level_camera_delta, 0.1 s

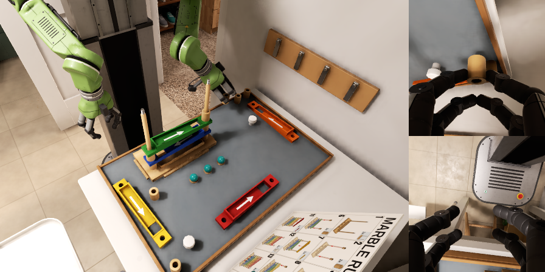R -295 629 556, -7 100 6, 67 0 74, 44, tips 18 -30 147, 18 30 147, -18 30 147, -18 -30 147. L 124 598 717, 62 77 15, -25 1 97, 19, tips 18 17 146, 18 -18 146, -18 -6 142, -18 7 142. Base. Camera 1446, 4 76 65, 100 -6 0

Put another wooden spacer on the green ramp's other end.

R500500500500500500501t500500500i500500500m500500500r500500500 L467488480501517500485t500489496i500517494m500503498r500497498 B500500500
